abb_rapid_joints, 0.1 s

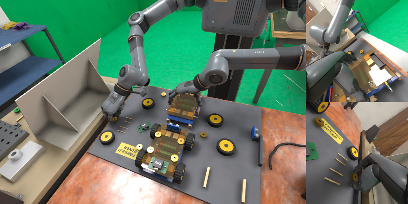R joints 49 56 -68 84 24 -56 62, 700 -316 28, 7 -29 -95, 99 -8 10, 10, tips 16 26 123, 25 61 125, 6 44 70, -13 40 62. L joints 61 45 -72 110 79 -47 -10, 489 -55 62, -3 -3 -100, -13 99 -3, 96, tips 17 16 120, 29 -110 122, 6 -107 125, -18 -107 121. Torso joints 594. Camera 992 161 595, -56 -45 -69, -53 84 -12
T_ROB_R: MoveAbsJ [48.9,56.1,-67.9,84.3,24.1,-56.2,61.7], vmax, fine, tool0;
T_ROB_R: g_MoveTo 10.0;
T_ROB_R: Set_thumb [15.8,26.0,123.5];
T_ROB_R: Set_index [24.8,61.5,125.2];
T_ROB_R: Set_middle [5.6,43.5,69.9];
T_ROB_R: Set_ring [-13.2,40.2,62.1];
T_ROB_L: MoveAbsJ [60.7,45.0,-71.7,109.7,79.0,-46.9,-9.8], vmax, fine, tool0;
T_ROB_L: g_MoveTo 96.0;
T_ROB_L: Set_thumb [16.8,16.1,120.4];
T_ROB_L: Set_index [29.5,-109.7,121.8];
T_ROB_L: Set_middle [5.6,-106.7,124.6];
T_ROB_L: Set_ring [-18.0,-106.9,120.9];
Set_torso [593.5];

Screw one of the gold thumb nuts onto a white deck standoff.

T_ROB_R: MoveAbsJ [48.9,56.5,-67.8,85.1,24.3,-56.2,61.3], vmax, fine, tool0;
T_ROB_R: g_MoveTo 0.0;
T_ROB_R: Set_thumb [17.5,31.6,123.0];
T_ROB_R: Set_index [23.8,55.0,123.6];
T_ROB_R: Set_middle [5.6,43.5,66.9];
T_ROB_R: Set_ring [-13.2,40.7,59.6];
T_ROB_L: MoveAbsJ [60.6,45.0,-71.8,109.8,78.7,-46.7,-9.7], vmax, fine, tool0;
T_ROB_L: Set_thumb [16.8,16.9,119.9];
T_ROB_L: Set_index [29.5,-110.8,121.3];
T_ROB_L: Set_middle [5.6,-108.2,124.1];
T_ROB_L: Set_ring [-18.0,-108.4,120.4];
